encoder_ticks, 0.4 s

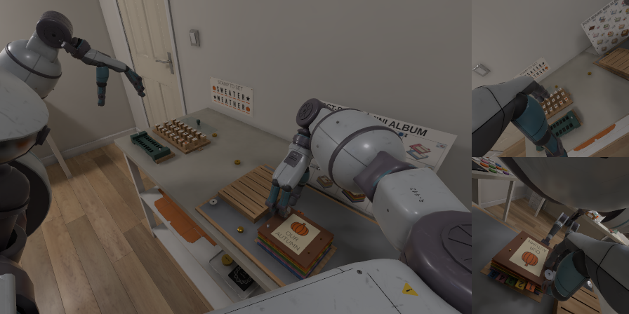R joints 132 31 -95 88 128 -109 -120, 680 -103 877, -3 0 -100, -100 -3 3, 34, tips 22 31 153, 34 85 154, 9 85 154. L joints 9 77 71 125 89 -98 23, 490 526 1083, 0 0 -100, -100 0 0, 119, tips 21 14 152, 30 -130 154, 6 -130 154. Torso joints 266. Base. Camera 279 -374 1353, 53 65 -55, 76 -65 -3
3553,2400,964,3048,3501,807,680,34,22,31,153,34,85,154,9,85,154,2155,2930,2859,3467,3062,930,2310,119,21,14,152,30,-130,154,6,-130,154,266,0,0,2048

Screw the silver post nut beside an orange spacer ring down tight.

3550,2400,963,3049,3497,808,682,30,22,34,153,34,81,154,9,82,154,2155,2930,2859,3468,3063,931,2311,119,21,14,152,30,-130,154,6,-130,154,266,0,0,2048
